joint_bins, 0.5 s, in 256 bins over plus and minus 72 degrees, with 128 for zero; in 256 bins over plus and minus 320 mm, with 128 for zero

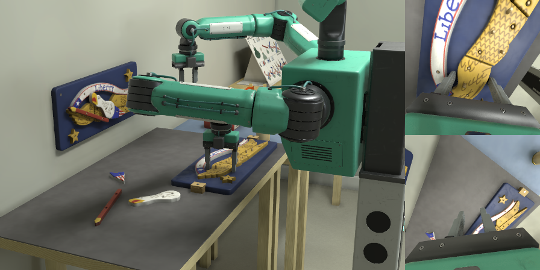R joints 115 46 -108 93 -73 90 92, 619 -284 231, -1 0 -100, -75 -67 0, 36. L joints 95 11 -107 116 87 -74 24, 395 -44 32, -1 0 -100, -99 -15 1, 75. Torso joints 611. Base. Camera -252 1619 715, 37 -88 -31, -92 -39 0

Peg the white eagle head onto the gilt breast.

128 128 128 128 128 128 128 83 137 137 134 133 139 123 114 173 128 128 128 128
